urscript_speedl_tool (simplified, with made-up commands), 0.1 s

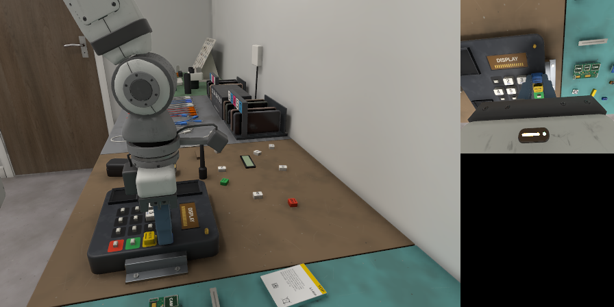R -102 288 364, 1 100 0, 21 0 -98, 20. Base. Camera 339, 0 40 92, 100 0 0

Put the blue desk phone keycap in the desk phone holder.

speedl(in_tool([0.001, 0.000, -0.050, 0.00, 0.00, 0.00]), a=5)
rq_move(175)
set_base([0.000, 0.000, 0.00])
